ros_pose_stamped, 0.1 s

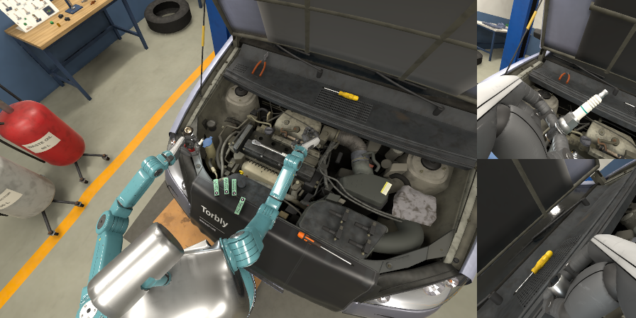R 485 -781 1049, 92 -38 -8, -39 -92 -1, 0, tips 12 37 122, 18 44 120, 6 50 70. L 535 -234 1168, -20 -86 -46, -96 26 -6, 2, tips 18 -34 106, 19 -57 108, 7 -45 63. Base. Camera -35 -241 2006, 46 -13 -88, -38 -92 -7
right_pose: {position: {x: 0.4845, y: -0.7807, z: 1.0487}, orientation: {x: 0.721, y: -0.147, z: 0.664, w: 0.131}}
right_gripper: {position: 0.0000}
right_thumb: {thumb_x: 0.0124, thumb_y: 0.0373, thumb_z: 0.1217}
right_index: {index_x: 0.0183, index_y: 0.0439, index_z: 0.1200}
right_middle: {middle_x: 0.0057, middle_y: 0.0500, middle_z: 0.0704}
left_pose: {position: {x: 0.5353, y: -0.2343, z: 1.1677}, orientation: {x: 0.507, y: -0.689, z: 0.336, w: 0.394}}
left_gripper: {position: 0.0019}
left_thumb: {thumb_x: 0.0178, thumb_y: -0.0338, thumb_z: 0.1064}
left_index: {index_x: 0.0188, index_y: -0.0568, index_z: 0.1076}
left_middle: {middle_x: 0.0066, middle_y: -0.0446, middle_z: 0.0632}
base: {forward: 0.0000, left: 0.0000, turn_left: 0.000}

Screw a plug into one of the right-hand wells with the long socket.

right_pose: {position: {x: 0.4844, y: -0.7824, z: 1.0487}, orientation: {x: 0.723, y: -0.146, z: 0.662, w: 0.131}}
right_thumb: {thumb_x: 0.0165, thumb_y: 0.0533, thumb_z: 0.1137}
right_index: {index_x: 0.0213, index_y: 0.0359, index_z: 0.1150}
right_middle: {middle_x: 0.0057, middle_y: 0.0487, middle_z: 0.0690}
left_pose: {position: {x: 0.5348, y: -0.2337, z: 1.1682}, orientation: {x: 0.507, y: -0.690, z: 0.336, w: 0.394}}
left_gripper: {position: 0.0000}
left_thumb: {thumb_x: 0.0182, thumb_y: -0.0393, thumb_z: 0.1038}
left_index: {index_x: 0.0199, index_y: -0.0508, index_z: 0.1041}
left_middle: {middle_x: 0.0066, middle_y: -0.0447, middle_z: 0.0632}
